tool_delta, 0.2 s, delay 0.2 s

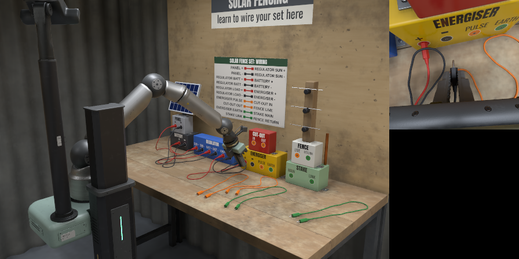R 215 566 1609, 40 87 27, 59 -2 -81, 12. Base. Camera 630, 0 24 97, 100 1 0

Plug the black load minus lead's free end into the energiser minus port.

R519498526509500487488 B500500500
